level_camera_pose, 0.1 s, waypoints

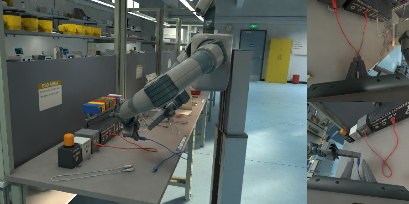R -6 440 1446, -71 58 -40, 19 71 68, 32. L -74 495 1412, 18 71 68, 19 -70 68, 7. Base. Camera 1405, 1 21 98, 100 -4 0
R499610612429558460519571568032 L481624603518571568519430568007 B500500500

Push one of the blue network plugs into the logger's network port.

R496615607429558460519571568031 L481624603518572568518430569000
